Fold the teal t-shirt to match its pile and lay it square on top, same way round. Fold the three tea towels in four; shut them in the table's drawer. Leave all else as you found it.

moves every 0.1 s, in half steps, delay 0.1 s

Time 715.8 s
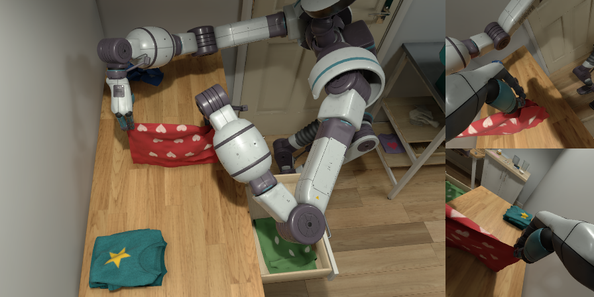C552 R426737460500600500507500400000t523546654i530562655m511561655e486725566 L498742470500600500515500401000t525447652i533432655m505439652e565740371

hold
hold
hold
hold
hold
hold
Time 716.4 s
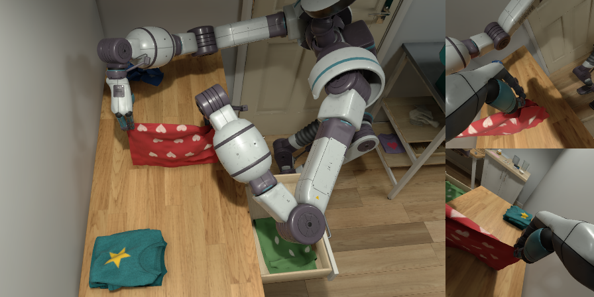C552 R426737460500600500507500400000t523546654i530562655m511561655e486725566 L498742470500600500515500401000t525447652i533432655m505439652e565740371

R502512481 L504512483
R506524464e503500477 L506522464
R509532451502502501500e502494476 L508528452
R509528448e498480483 L509526448499500502500
R509520438e497466472 L510520439
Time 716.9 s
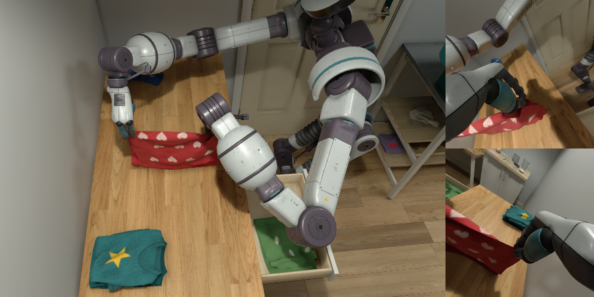C552 R427741453500600501506501400000t523546654i530562655m511561655e486725562 L499747463500600500515500401000t525447652i533432655m505439652e572739368

R509512428e497450459 L511510426
R512506418e500444449 L511506416
R511506419e504446447 L513506420
R507504447e504466463 L509504448
hold
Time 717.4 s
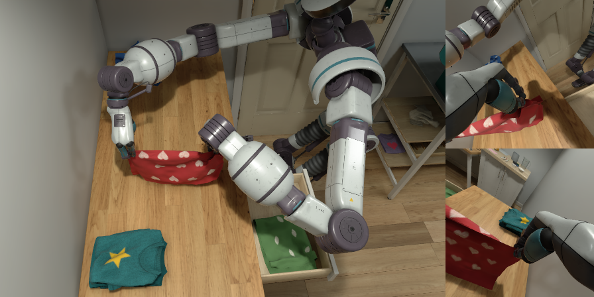C552 R430745434500600501506501400000t523546654i530562655m511561655e486713552 L502750444499600500515500401000t525447652i533432655m505439652e590729361

hold
hold
hold
hold
R501498496
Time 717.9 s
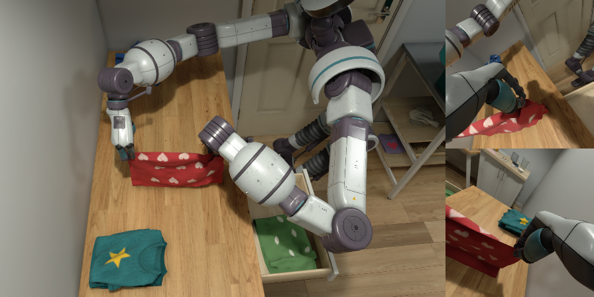C552 R429745434500600500506500400000t523546654i530562655m511561655e486712550 L501750444499600499515499401000t525447652i533432655m505439652e592727360

R501498496
hold
hold
hold
hold
